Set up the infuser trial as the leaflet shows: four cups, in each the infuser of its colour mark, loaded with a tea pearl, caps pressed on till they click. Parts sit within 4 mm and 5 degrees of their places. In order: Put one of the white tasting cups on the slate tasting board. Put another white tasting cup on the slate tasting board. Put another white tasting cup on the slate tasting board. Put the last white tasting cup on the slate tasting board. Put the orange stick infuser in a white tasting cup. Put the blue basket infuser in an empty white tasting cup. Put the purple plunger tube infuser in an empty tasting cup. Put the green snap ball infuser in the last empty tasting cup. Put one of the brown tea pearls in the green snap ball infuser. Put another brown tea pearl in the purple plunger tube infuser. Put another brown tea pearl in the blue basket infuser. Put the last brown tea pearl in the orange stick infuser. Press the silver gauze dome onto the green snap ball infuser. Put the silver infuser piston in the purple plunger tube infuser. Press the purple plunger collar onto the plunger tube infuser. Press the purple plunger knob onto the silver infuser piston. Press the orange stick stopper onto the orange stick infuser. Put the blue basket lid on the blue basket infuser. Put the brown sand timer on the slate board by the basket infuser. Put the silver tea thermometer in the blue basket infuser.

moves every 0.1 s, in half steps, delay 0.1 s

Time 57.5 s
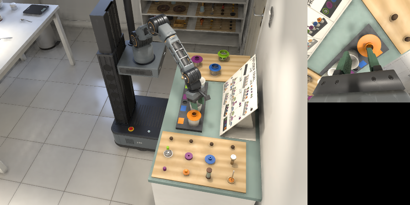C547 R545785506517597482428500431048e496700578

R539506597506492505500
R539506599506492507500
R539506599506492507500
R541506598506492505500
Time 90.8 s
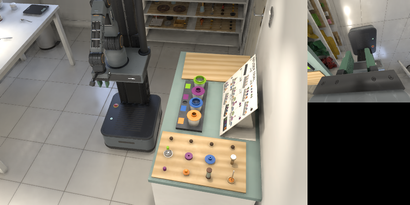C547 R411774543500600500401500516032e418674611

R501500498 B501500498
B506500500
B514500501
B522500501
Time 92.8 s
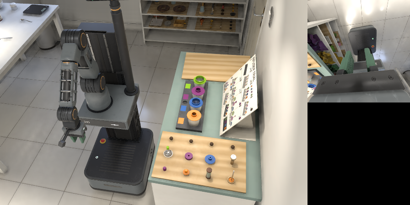C547 R392774446500600500401500517032e400674514

B548500500
B541500500
B534500500
B526500500
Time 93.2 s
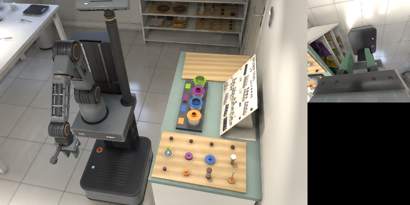C547 R388774423500600500401500517032e396674493

B518500500
B510500500
B504500502
B500500506
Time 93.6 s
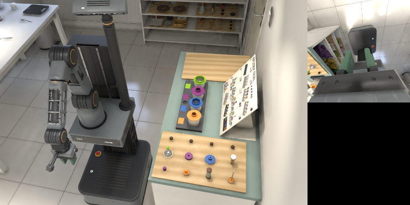C547 R387774417500600501401500517032e394674485

B500500512
B501500519
B502500526
R502500501 B502500533
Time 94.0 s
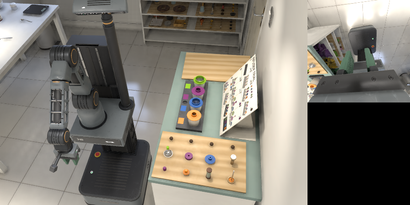C547 R390774416500600500401500513032e395674484

B502500539
B503500544
B503500549
B504500555
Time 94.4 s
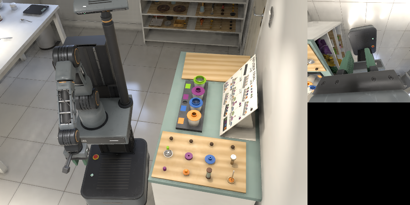C547 R402774415500600500400500501032e398674483

B504500560
R501500498 B504500564
B504500569
B505500573
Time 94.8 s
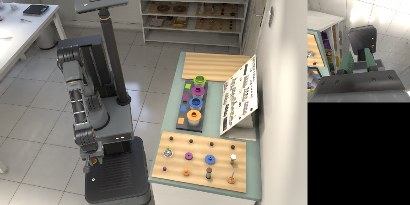C547 R420773415500600500402500482032e403674482

B505500576
B506500578
B506500581
R502500501 B505500583
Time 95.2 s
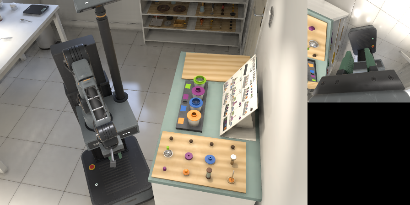C547 R439773420500600500407500463032e410674481

B505500584
B506501585
B506500585
B506500584
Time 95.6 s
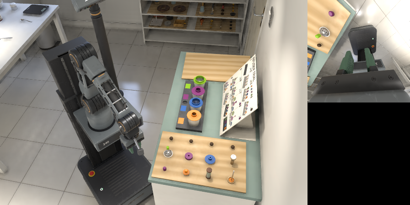C547 R463774432500600501422500438032e417674483

B506500583
B506500582
B505500581
B505500578
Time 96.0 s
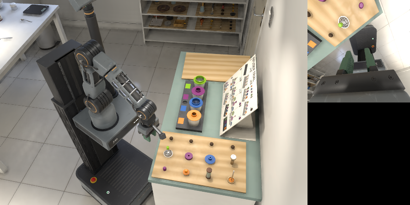C547 R481774448500600500439500420032e423674486

B505500574
B505500570
B505500566
R498500499 B504500562
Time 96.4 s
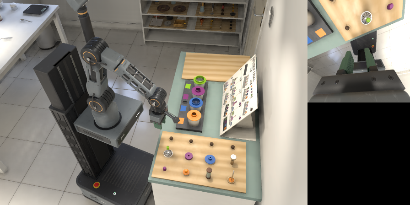C547 R492773466500600500459500409032e428674490

B504500557
B504500551
R501500498 B503500545
B503500540
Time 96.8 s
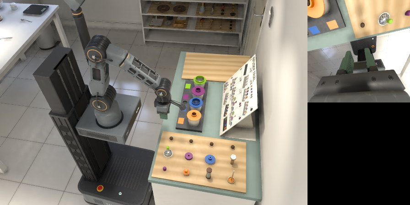C547 R498774481500600500474500403032e431674494

B502500533
B502500527
B502500520
B501500514
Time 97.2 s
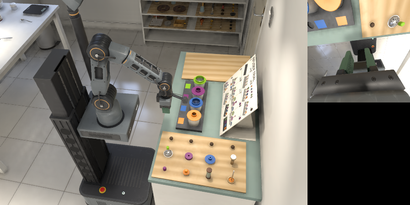C547 R501773489500600500484500401032e433674496

R501500498 B500500508
hold
hold
hold
